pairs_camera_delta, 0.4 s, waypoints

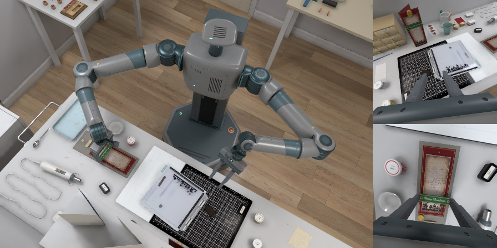R -432 148 1753, -11 43 90, -50 76 -43, 99. L 140 268 1555, -47 74 48, -70 -64 31, 51. Base. Camera 1676, 4 -47 -88

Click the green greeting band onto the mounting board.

R: position x=+79 y=+35 z=-5 rotation rx=-1.9 ry=+3.8 rz=-1.2 grip=-11 | L: position x=+0 y=+0 z=+1 | base forward=+0 left=+0 turn_left=+0.0
